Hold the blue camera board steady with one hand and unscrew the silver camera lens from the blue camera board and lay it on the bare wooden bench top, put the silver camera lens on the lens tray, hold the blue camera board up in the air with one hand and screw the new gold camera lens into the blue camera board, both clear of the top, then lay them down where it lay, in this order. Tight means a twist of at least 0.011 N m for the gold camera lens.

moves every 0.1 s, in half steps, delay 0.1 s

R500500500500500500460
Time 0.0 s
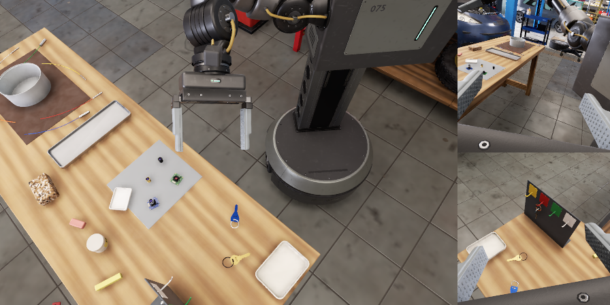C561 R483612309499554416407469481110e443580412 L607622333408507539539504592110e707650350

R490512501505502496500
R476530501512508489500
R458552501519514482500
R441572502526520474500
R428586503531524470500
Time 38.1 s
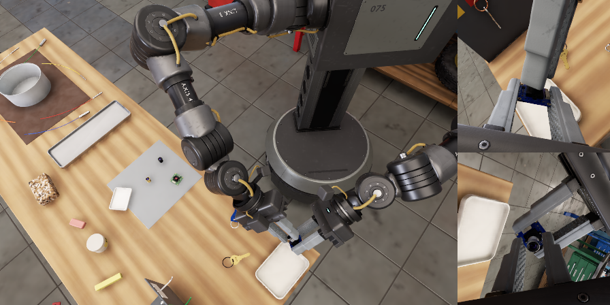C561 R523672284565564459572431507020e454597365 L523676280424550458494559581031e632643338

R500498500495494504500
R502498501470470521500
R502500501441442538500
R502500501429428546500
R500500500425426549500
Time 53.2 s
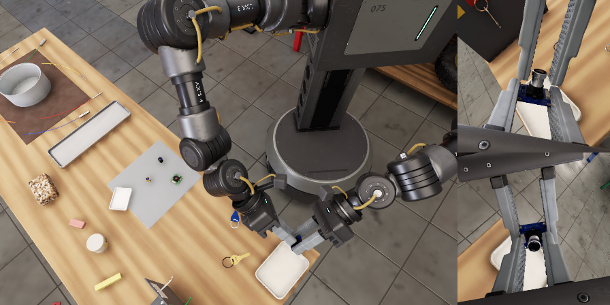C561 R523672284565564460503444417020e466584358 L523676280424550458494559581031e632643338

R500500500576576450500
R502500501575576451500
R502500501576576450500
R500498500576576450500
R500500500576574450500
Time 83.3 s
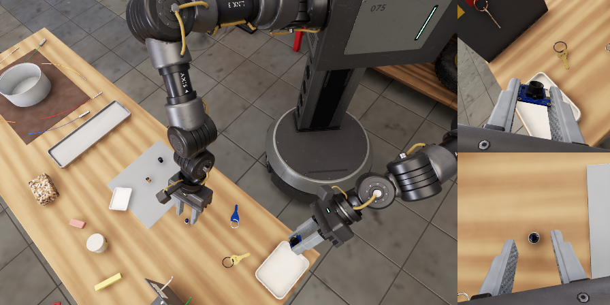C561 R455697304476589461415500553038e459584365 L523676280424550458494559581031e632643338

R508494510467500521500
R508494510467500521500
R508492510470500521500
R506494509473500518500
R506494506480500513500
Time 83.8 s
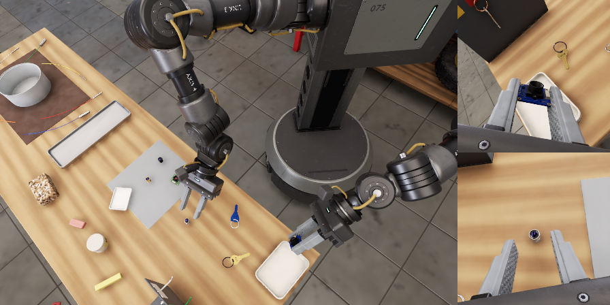C561 R457695306461569439415500553038e456589366 L523676280424550458494559581031e632643338

R502496504487500508500
R501498503
hold
hold
hold
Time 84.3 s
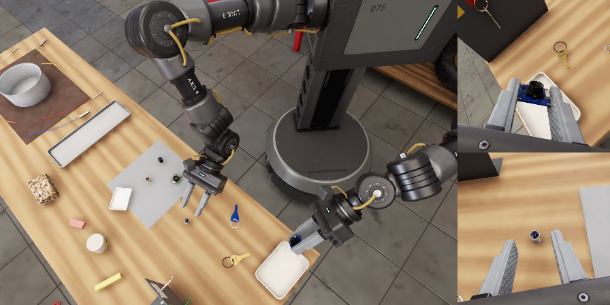C561 R458695307457559432415500553038e455593366 L523676280424550458494559581031e632643338

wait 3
R500500500
hold
hold
R494512491499500502490
R488524482
R485530476
R487528477
R490522482
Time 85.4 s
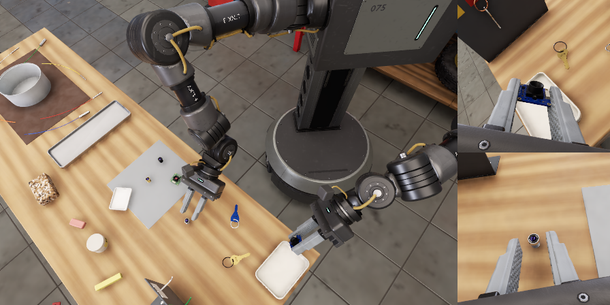C561 R456699304456559432416499554028e455597364 L523676280424550458494559581031e632643338

R493514488
hold
R498502499
hold
R502500501498500499481
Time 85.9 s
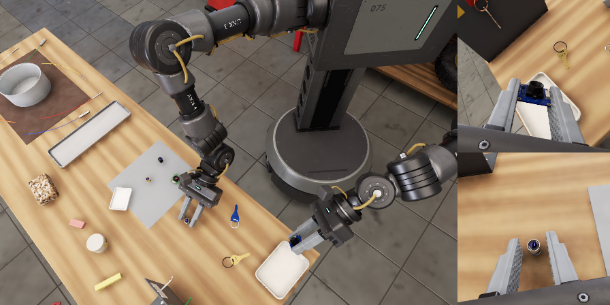C561 R454702301456559432415499553028e456599362 L523676280424550458494559581031e632643338

hold
hold
hold
hold
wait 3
R500478500
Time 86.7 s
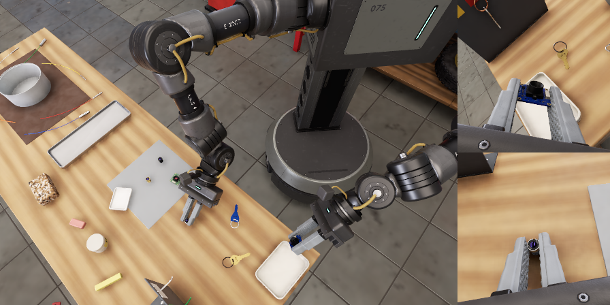C561 R454702301457558431415500553013e455600362 L523676280424550458494559581031e632643338

R497456501
R483438508501504498500
R465434517503508499500
R434452528502514501500
R410478539500518500500e472488561
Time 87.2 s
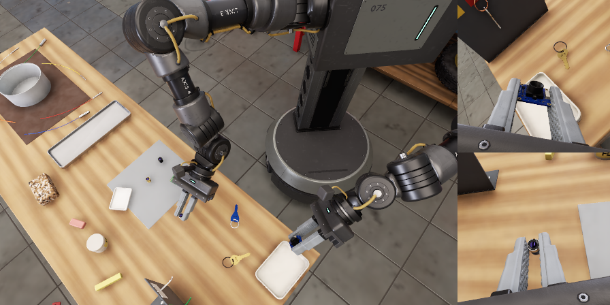C561 R450691303456559433417500555013e452592370 L523676280424550458494559581031e632643338

R396494544500520500500
R396498544500520500500
R401498545500522500500
R400498547500522500500e485502538
R402498543499520502500e490498529
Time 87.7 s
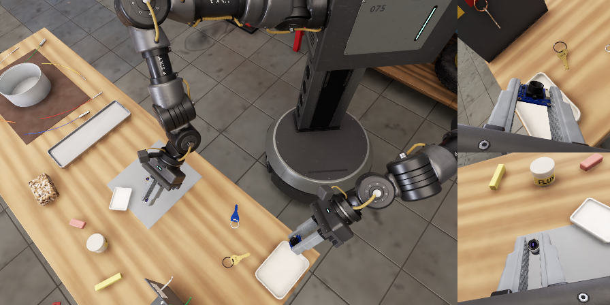C561 R425688313445560442427500569013e445591386 L523676280424550458494559581031e632643338

R409500540501518503500
R432510530501514503500
R462518518500508500500
R486516507500504500500
hold
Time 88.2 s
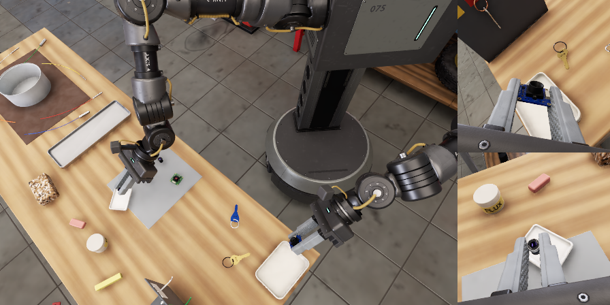C561 R405690321437559450437500578013e442593391 L523676280424550458494559581031e632643338

hold
R502498501
hold
R495508497
R485522490
R481536490
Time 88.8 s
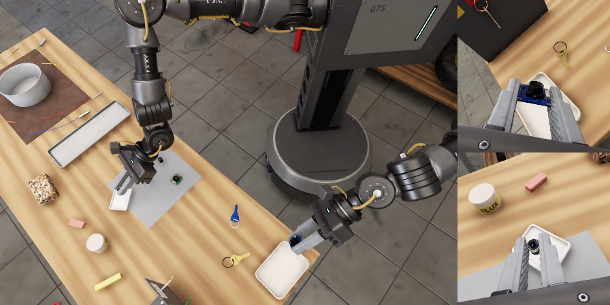C561 R405691321437559450438500578013e442594391 L523676280424550458494559581031e632643338

R484538492
R491534496
R497524498
R502514501
hold
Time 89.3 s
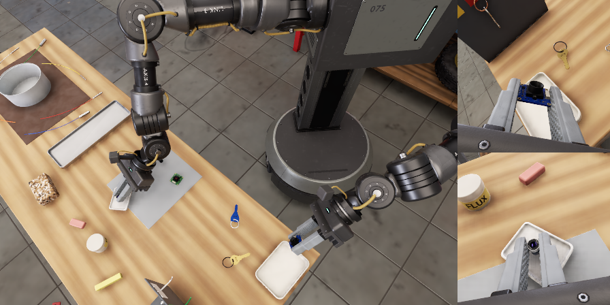C561 R401700319437559450438500578013e440604390 L523676280424550458494559581031e632643338

hold
hold
R500500500500500500510
hold
hold
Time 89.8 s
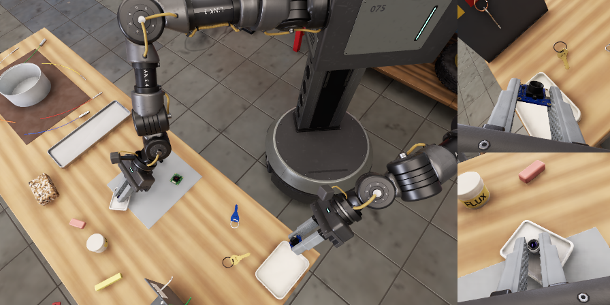C561 R401701319437559450438500578021e439604390 L523676280424550458494559581031e632643338

hold
R502496501
R504480501501500498500
R508462503502500497500
R514444507507500490500e515434503
R519442515513500484500e521422502
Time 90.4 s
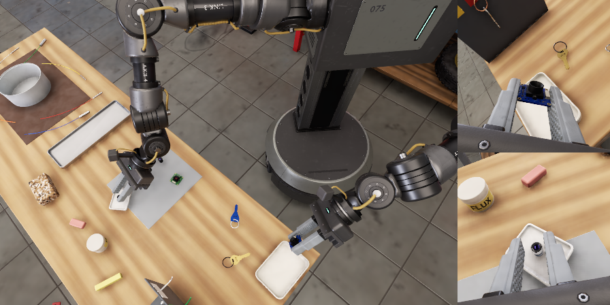C561 R402696320438561451438500578023e440601391 L523677280424550458494559581031e632643338

R522458517517500478500
R525482521522500474500
R526498519524500470500
R526502519524500470527
R527502520521500471500
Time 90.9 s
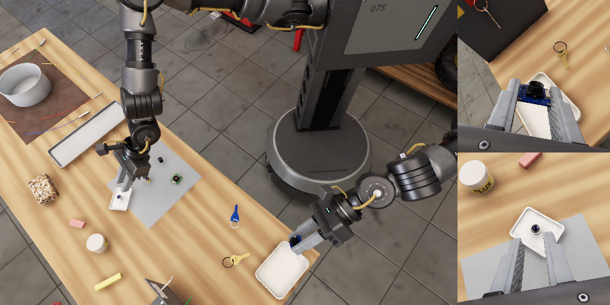C561 R408689325453580463437500578023e444586391 L523676280424550458494559581031e632643338

R529498521521500471500
R527498520521502471500
R527500520524500470500
R529500521524500470500
R530500520521500471500
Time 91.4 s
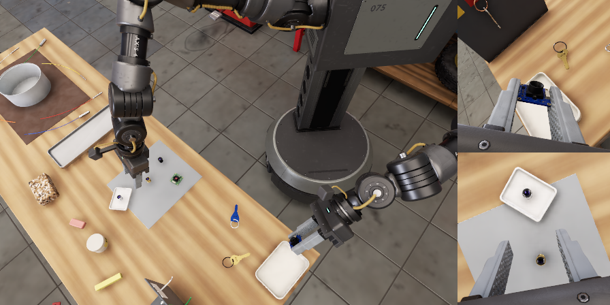C561 R415689330476595481438500578050e447582389 L523676280424550458494559581031e632643338

R527500518521500471500
R522504517520500473500
R514514512516500479500
R507522507512500486500
R502516504506500492500
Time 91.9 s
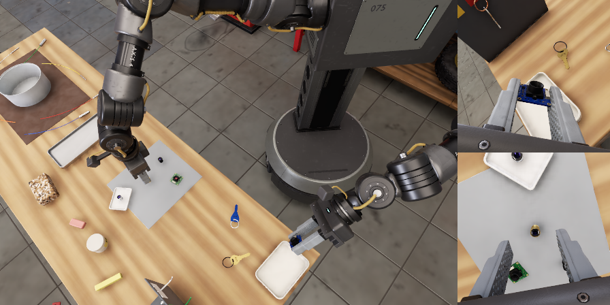C561 R421691334497600498438500578050e449584383 L523676280424550458494559581031e632643338

R502506501
hold
hold
hold
R500514500500500500477
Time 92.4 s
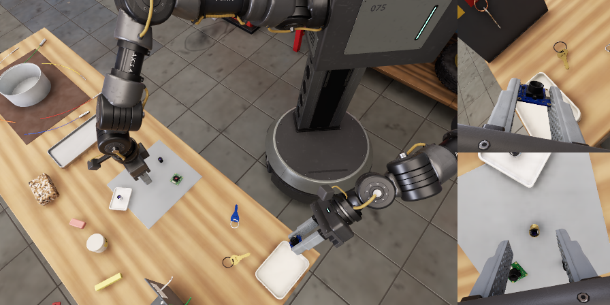C561 R421693334500600500438500578050e449586381 L523676280424550458494559581031e632643338

R502530501
R502536501
R502532501
R501526503
R502520501
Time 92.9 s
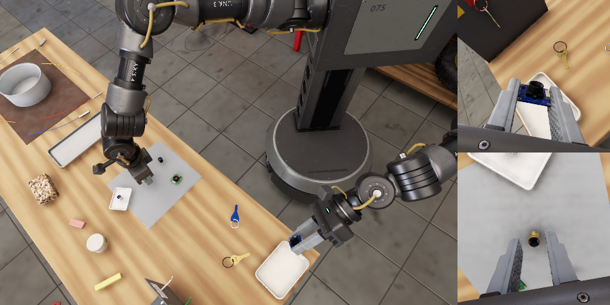C561 R421700335500600500438500578027e448590379 L523676280424550458494559581031e632643338

R502510501
hold
hold
hold
R502500501502500501482
hold
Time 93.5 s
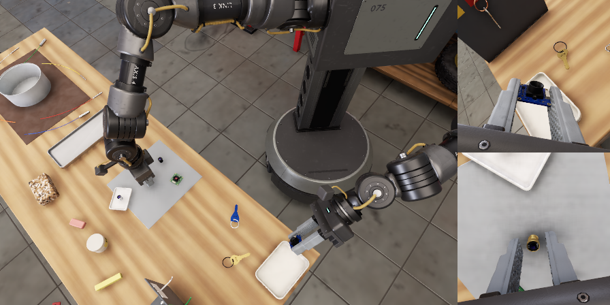C561 R421702335500600500438500578027e447592379 L523676280424550458494559581031e632643338

R501498498
hold
hold
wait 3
R502478501497488498500
R506454499494474494500
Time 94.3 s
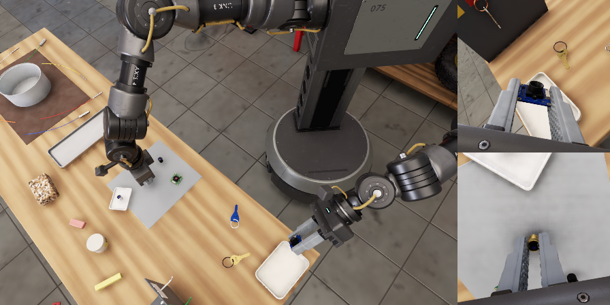C561 R421702335500600500438499578013e448591378 L523676280424550458494559581031e632643338

R523432487491454489500
R544426476486436486500
R569436464480422487500
R587452455476418486500
R598460450473416487500
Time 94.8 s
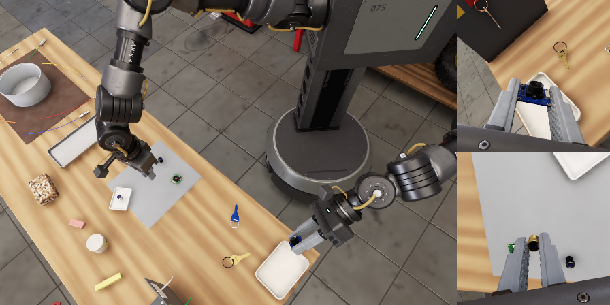C561 R430687331511599492410513542013e450581384 L523676280424550458494559581031e632643338

R601462449471418490500
R600462446467420492500
R600462446464422493500
R602464447460422495500e514484493
R601466449459424497500
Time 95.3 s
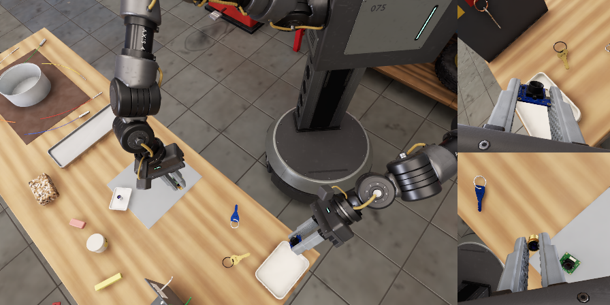C561 R456677318529594481408522467013e453574384 L523676280424550458494559581031e632643338

R601472449458430499500
R603474446455432499500
R603478446453434502500
R601480445452438504500
R602482447449440505500
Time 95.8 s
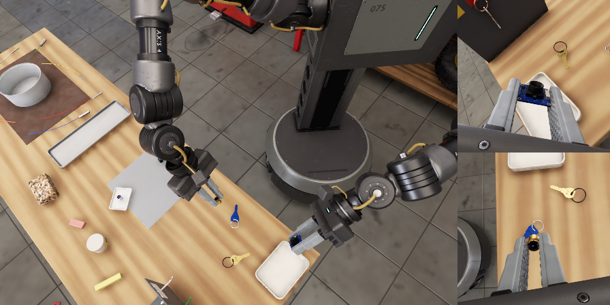C561 R482670305546584471449498414013e457572379 L523676280424550458494559581031e632643338

R602482447448442506500
R603482446445444507500
R600486446447448508500
R590502451452456507500
R574518457460464507500
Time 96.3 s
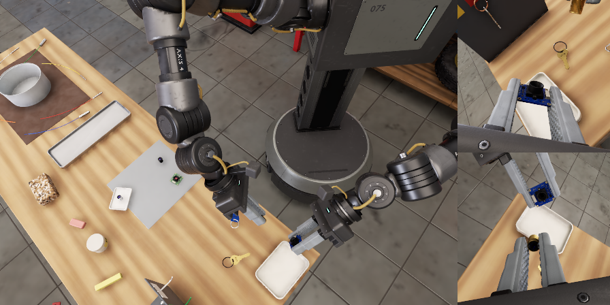C561 R506666293559572463494459409013e462575369 L523676280424550458494559581031e632643338

R551526469471476505500
R530524479482488502500e498534477
R515514488e491526492
hold
R500500500500500500500
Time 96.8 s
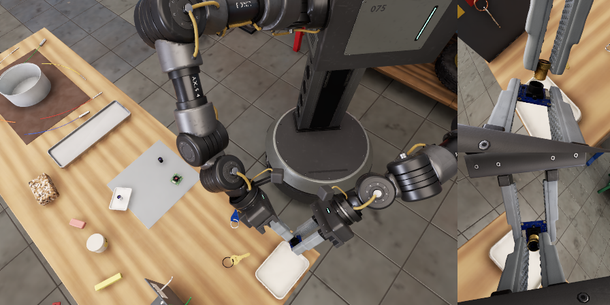C561 R521670285565564459516436425013e465582360 L523676280424550458494559581031e632643338

hold
hold
R501502498
hold
R502502497
